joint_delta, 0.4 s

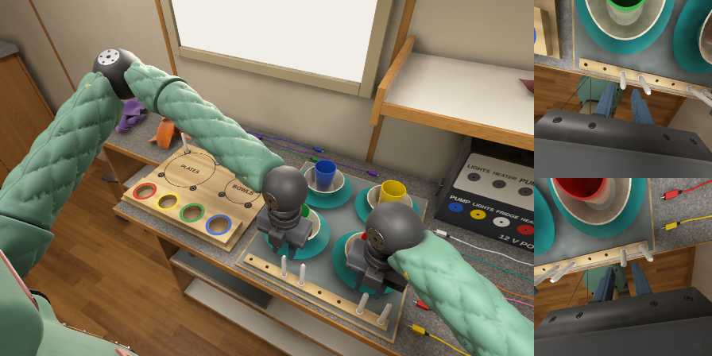R joints 95 77 -82 137 -80 98 -119, 504 -354 140, 0 0 -100, -1 -100 0, 30. L joints 111 14 -97 120 -74 78 -77, 502 -156 139, 0 0 -100, 0 -100 0, 30. Torso joints 508. Base. Camera 137 -334 765, 62 37 -69, 49 -87 -3

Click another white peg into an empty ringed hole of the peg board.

R487504495502486490497500 L492497493500489495500500 B500500500
